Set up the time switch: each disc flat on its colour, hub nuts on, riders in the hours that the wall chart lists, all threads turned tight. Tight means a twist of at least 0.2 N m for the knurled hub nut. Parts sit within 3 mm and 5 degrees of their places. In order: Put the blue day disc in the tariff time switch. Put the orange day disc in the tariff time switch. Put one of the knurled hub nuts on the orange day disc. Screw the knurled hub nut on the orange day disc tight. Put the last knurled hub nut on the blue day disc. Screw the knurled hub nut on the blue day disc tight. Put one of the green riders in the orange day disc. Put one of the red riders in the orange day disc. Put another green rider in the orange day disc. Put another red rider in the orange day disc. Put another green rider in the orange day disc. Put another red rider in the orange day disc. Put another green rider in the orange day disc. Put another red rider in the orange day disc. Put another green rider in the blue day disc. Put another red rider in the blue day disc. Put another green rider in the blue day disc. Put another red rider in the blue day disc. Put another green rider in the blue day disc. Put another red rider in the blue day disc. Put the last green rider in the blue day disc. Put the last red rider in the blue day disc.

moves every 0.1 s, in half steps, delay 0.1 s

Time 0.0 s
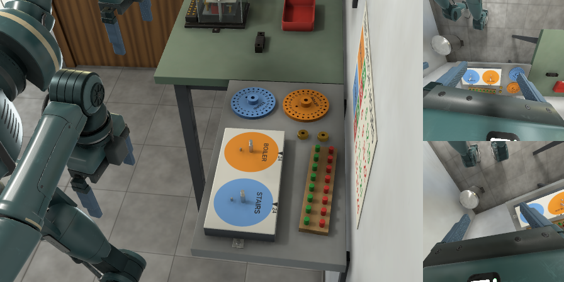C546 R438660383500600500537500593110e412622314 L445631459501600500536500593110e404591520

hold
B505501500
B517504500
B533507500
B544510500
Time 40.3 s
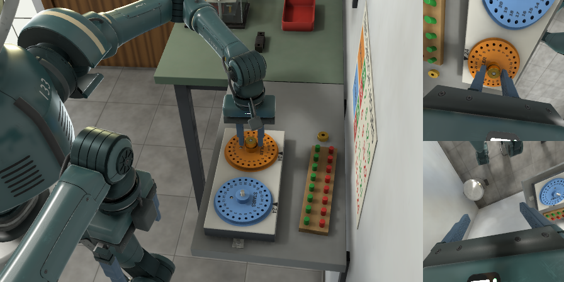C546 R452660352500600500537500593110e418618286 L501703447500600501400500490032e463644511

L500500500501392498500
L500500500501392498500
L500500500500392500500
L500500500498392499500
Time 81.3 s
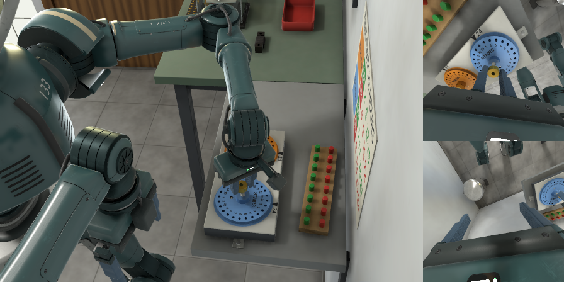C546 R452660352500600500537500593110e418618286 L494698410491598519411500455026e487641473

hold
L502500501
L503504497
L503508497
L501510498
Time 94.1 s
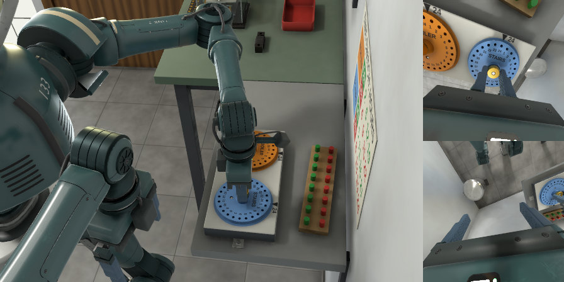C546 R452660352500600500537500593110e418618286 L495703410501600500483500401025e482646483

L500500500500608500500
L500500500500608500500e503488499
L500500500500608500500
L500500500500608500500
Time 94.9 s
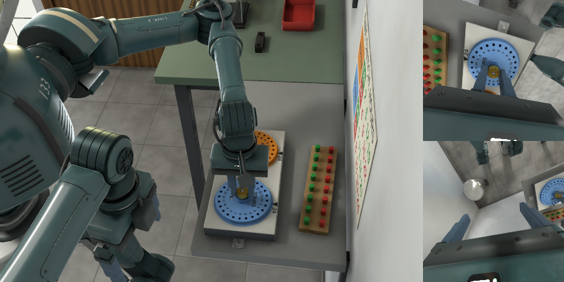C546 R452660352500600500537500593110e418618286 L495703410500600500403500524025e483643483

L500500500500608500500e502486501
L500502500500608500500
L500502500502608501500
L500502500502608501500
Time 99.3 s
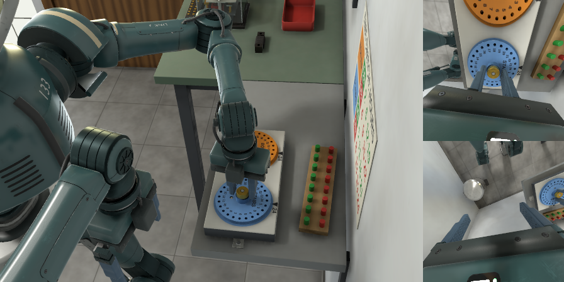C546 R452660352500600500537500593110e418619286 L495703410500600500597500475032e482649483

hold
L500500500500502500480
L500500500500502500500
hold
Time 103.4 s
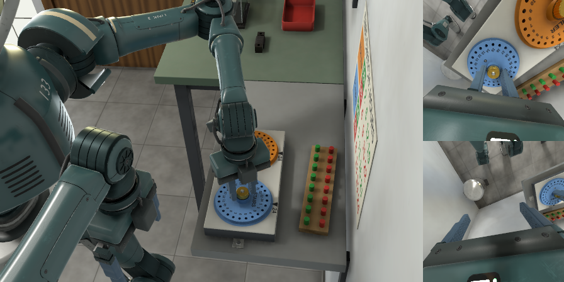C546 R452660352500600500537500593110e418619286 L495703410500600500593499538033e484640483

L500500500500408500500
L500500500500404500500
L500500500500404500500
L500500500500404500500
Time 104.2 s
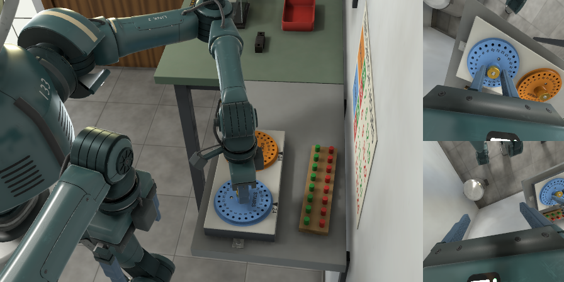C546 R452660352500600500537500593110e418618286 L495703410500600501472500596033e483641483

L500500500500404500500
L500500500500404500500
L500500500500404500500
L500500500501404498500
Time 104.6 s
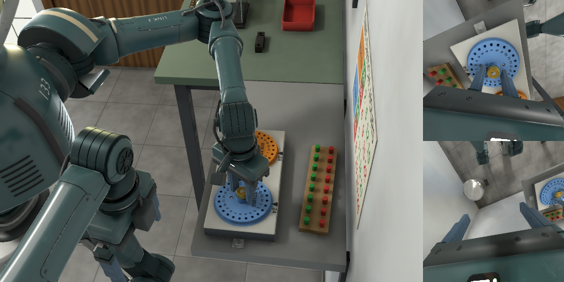C546 R452660352500600500537500593110e418618286 L495703410500600501420500561033e483642483

L500500500501404498500e500500500
L501500498500410500500
L500500500500444500500
hold
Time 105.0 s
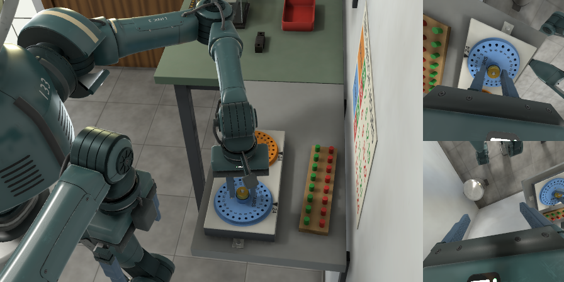C546 R452660352500600500537500593110e418618286 L495703410500600501401500489033e483643483

L500500500
L501500498500500500480
hold
L500500500
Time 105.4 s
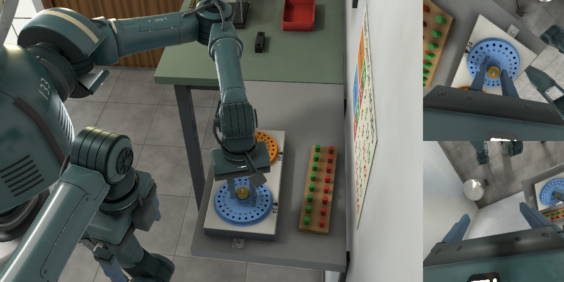C546 R452660352500600500537500593110e418618286 L495703410500600501401500485026e483643483

hold
hold
hold
L500500500498542499500
L500500500498586499500
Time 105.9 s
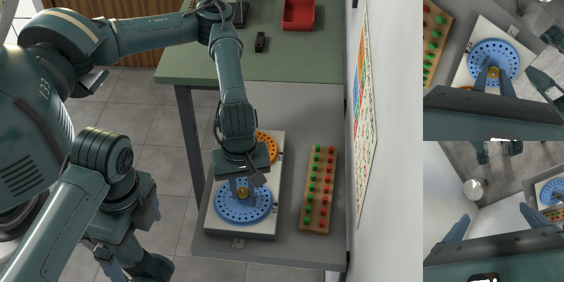C546 R452660352500600500537500593110e418618286 L495703410500600500400500498025e483643483

L500500500500602500500
L500500500500602500500
L500500500500600500500
L500500500500600500500e502486501
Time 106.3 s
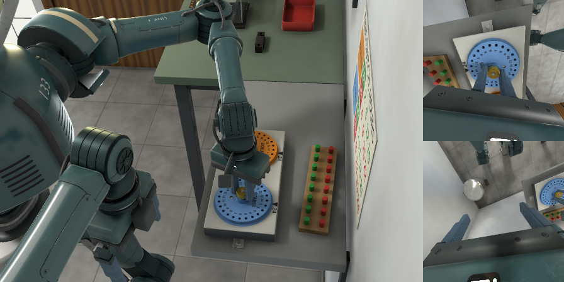C546 R452660352500600500537500593110e418618286 L495703410500600500420500561025e483643483

L500500500500602500500
L500500500500598500500
L502500501500574500500
L502500501502548501500
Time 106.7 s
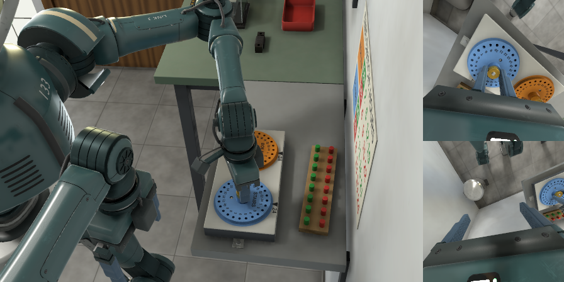C546 R452660352500600500537500593110e418618286 L495703410501600500486500599025e483641483

L502500501500536500500
L500500500500534500500
L500500500500532500500
L500500500500532500500
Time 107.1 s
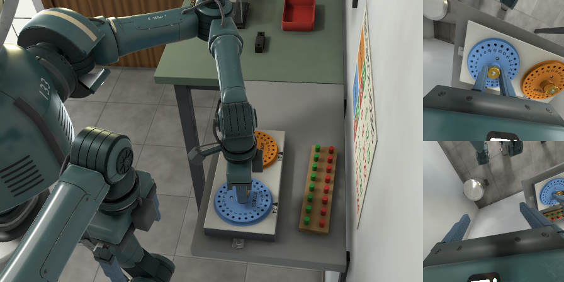C546 R452660352500600500537500593110e418618286 L495703410500600500512500599025e483641483

L500500500500534500500
L500500500500534500500
L500500500500534500500
L500500500500490500500
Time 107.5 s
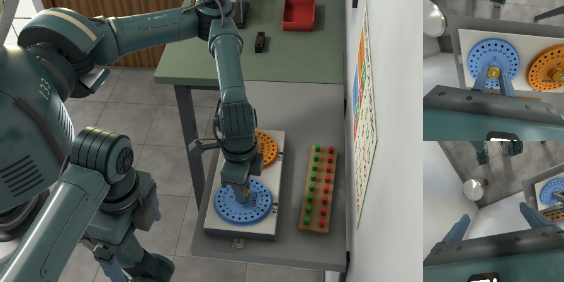C546 R452660352500600500537500593110e418618286 L495703410500600500537500593026e483640483

hold
hold
L500500500500498500500
hold
L500500500500506500500
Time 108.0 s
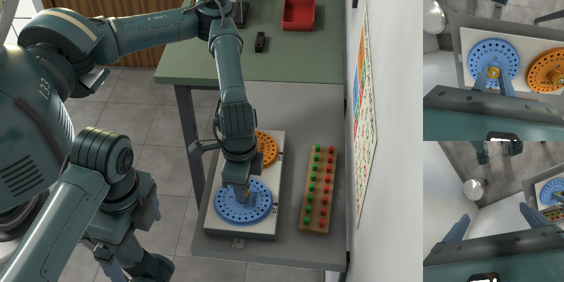C546 R452660352500600500537500593110e418618286 L495703410500600500526500596025e483641483

L500500500500518500500
L500500500500530500500
L500500500500536500500
L500500500500530500500
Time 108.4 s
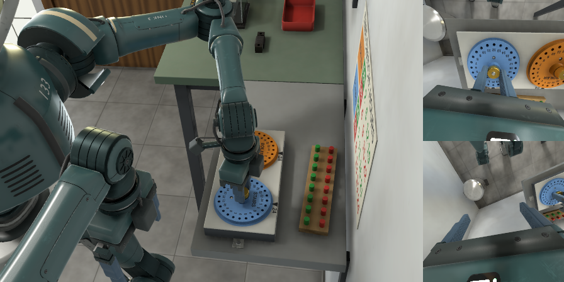C546 R452660352500600500537500593110e418618286 L495703410500600500544500590026e483641483

hold
hold
L500500500500510500500
L500500500500520500500
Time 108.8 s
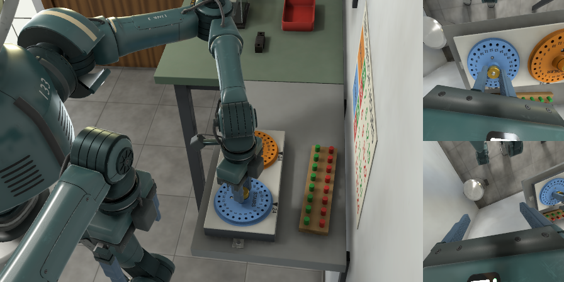C546 R452660352500600500537500593110e418618286 L495703410500600500550500587026e483641483

L500500500500522500500
L500500500500520500500
L500500500500512500500
hold
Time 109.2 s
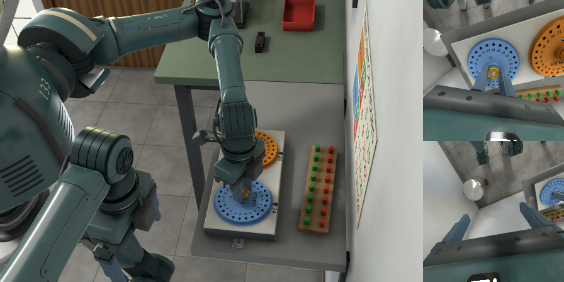C546 R452660352500600500537500593110e418618286 L495703410500600500562500578025e483640483

hold
L500500500500500500510
L500500500500500500507
hold
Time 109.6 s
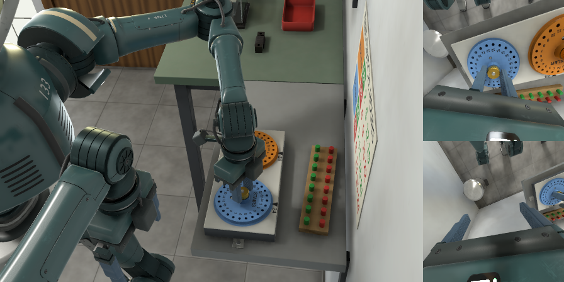C546 R452660352500600500537500593110e418618286 L495703410500600500563500578033e483640483

hold
L500500500500496500500
L500500500500470500500
L500500500500442500500
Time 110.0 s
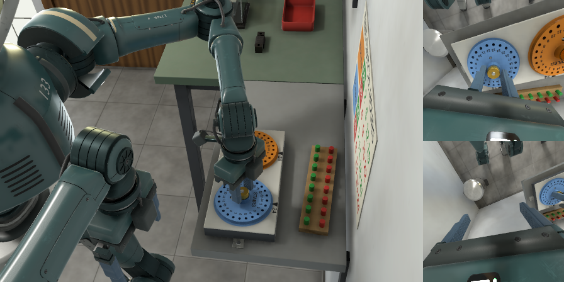C546 R452660352500600500537500593110e418618286 L495703410500600500555500584032e483641483

L500500500500430500500
L500500500500428500500
L500500500500428500500e501498498
L500500500500432500500
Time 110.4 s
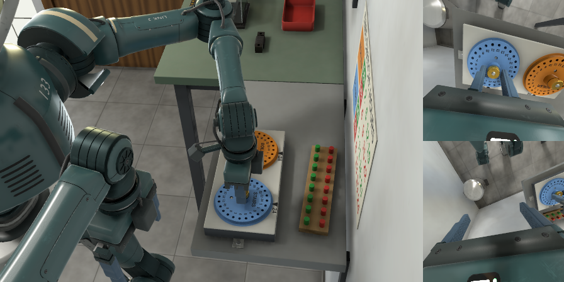C546 R452660352500600500537500593110e418618286 L495703410500600500504500600032e483641483

L500500500500458500500
L500500500500486500500
L500500500500498500500
L498500499500500500480
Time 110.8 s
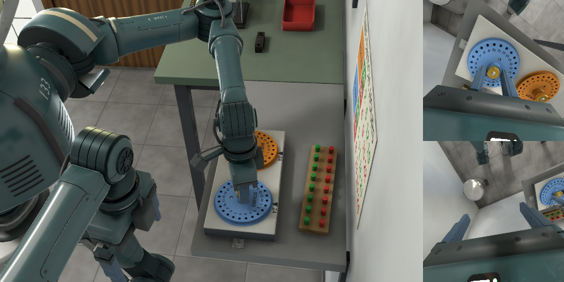C546 R452660352500600500537500593110e418618286 L495703410500600500485500599032e483641483

hold
L500500500
hold
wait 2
L500500500500514500500
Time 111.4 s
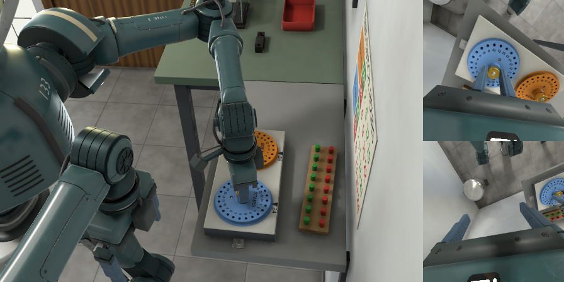C546 R452660352500600500537500593110e418618286 L495703410500600500485500599026e483641483

L500500500500530500500
L500500500500498500500
hold
hold
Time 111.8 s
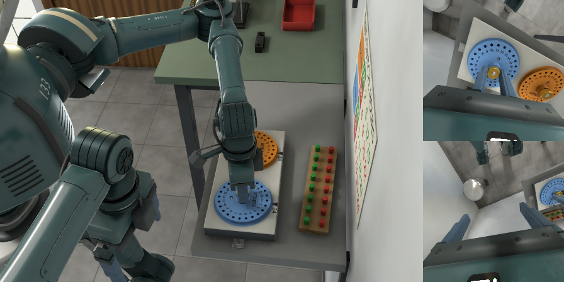C546 R452660352500600500537500593110e418618286 L495703410500600500488500599026e483641483

L500500500500500500500
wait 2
L500500500500512500500
L500500500500526500500
L500500500500536500500
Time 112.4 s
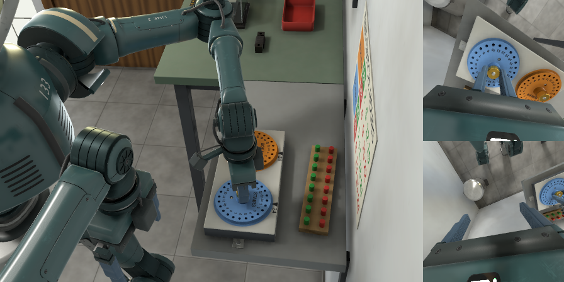C546 R452660352500600500537500593110e418618286 L495703410500600500494500600026e483641483

L500500500500538500500
L500500500500526500500
hold
hold
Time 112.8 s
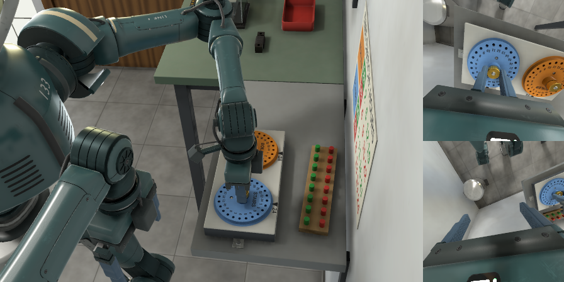C546 R452660352500600500537500593110e418618286 L495703410500600500515500599025e483641483

L500500500500516500500
L500500500500530500500
L500500500500536500500
L500500500500536500500
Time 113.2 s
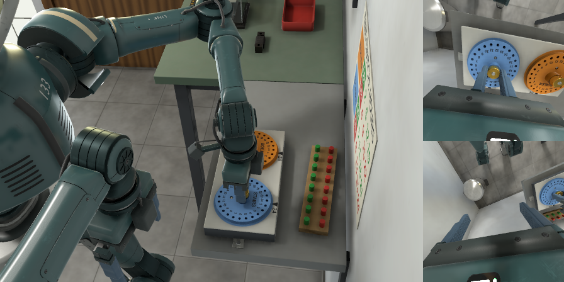C546 R452660352500600500537500593110e418618286 L495703410501600500526500597026e483641483

L500500500500524500500
hold
hold
L500500500500516500500
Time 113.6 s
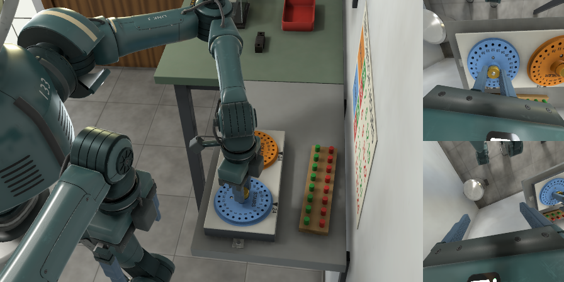C546 R452660352500600500537500593110e418618286 L495703410501600500542500591026e483641483

L500500500500528500500
L500500500500520500500
L500500500500508500500
hold
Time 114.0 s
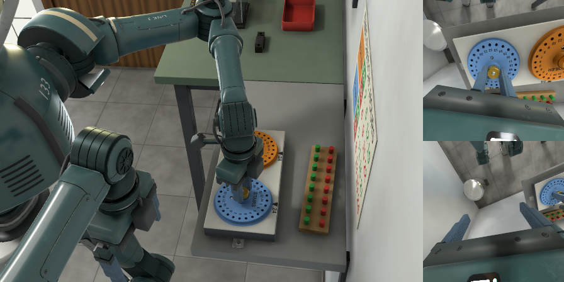C546 R452660352500600500537500593110e418618286 L495703410500600500553500585026e483641483

hold
L500500500500510500500
L500500500500522500500
L500500500500526500500
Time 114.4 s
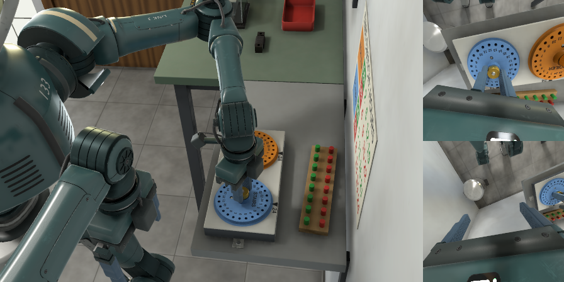C546 R452660352500600500537500593110e418618286 L495703410500600500556500583026e483641483

L500500500500522500500
L500500500500514500500
hold
hold
